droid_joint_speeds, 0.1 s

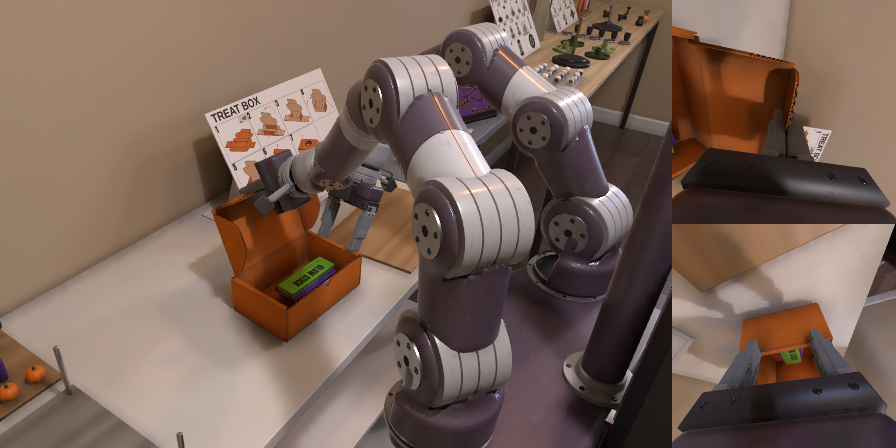R joints 4 35 19 89 40 48 -125, 484 -116 882, -3 48 -88, -100 -2 2, 70. L joints -27 3 49 86 -112 28 42, 570 38 1011, 84 6 -54, 54 3 84, 7. Torso joints 656. Base. Camera -140 624 1526, 55 -64 -53, -74 -67 4

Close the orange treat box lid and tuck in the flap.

[0.00, 0.00, 0.00, 0.00, 0.00, 0.00, 0.00, 0.25, -0.02, -0.06, 0.01, 0.04, 0.02, 0.01, -0.01, 0.95, 0.001, 0.000, 0.000, 0.00]
